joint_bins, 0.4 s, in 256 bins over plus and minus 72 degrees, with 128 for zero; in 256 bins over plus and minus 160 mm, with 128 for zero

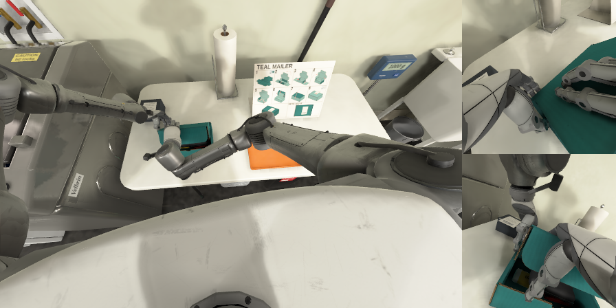R joints 53 3 -95 83 -7 -87 122, 566 176 865, 37 15 -92, 92 -16 34, 104, tips 9 -12 132, 25 114 134, 7 117 134, -11 117 130. L joints 80 44 -123 84 99 -13 34, 654 213 825, -37 -12 -92, -87 39 30, 60, tips 13 -15 134, 25 -93 135, 6 -90 136, -11 -89 131. Torso joints 828. Base. Head -13 64. Camera 115 -13 1506, 43 -10 -90, -23 -97 0

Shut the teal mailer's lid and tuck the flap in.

128 128 128 128 128 128 128 224 128 129 128 128 128 128 128 125 129 127 125 129 128 128 127 129 128 128 129 108 128 129 128 128 131 127 128 129 127 128 128 128 128 128 128 128 128 128
